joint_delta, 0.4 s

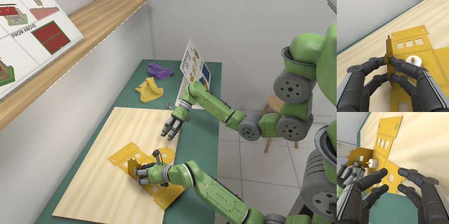R joints 26 -14 59 66 94 -122 130, 545 -209 68, 42 66 -62, 1 -68 -73, 18, tips 18 -17 147, 18 17 147, -18 17 147, -18 -17 147. L joints -20 -19 42 92 16 -64 87, 600 13 69, 81 -27 -51, -48 -82 -32, 0, tips 19 -2 143, 18 -14 144, -18 -10 144, -18 1 143. Torso joints 671. Base. Camera 329 525 816, 21 -76 -62, -97 -22 -5

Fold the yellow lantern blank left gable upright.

R508517478475488502605499t500500500i500500500m500500501r500500500 L571502505488657492480500t500484490i500526486m500527484r500475483 T504 B500500500
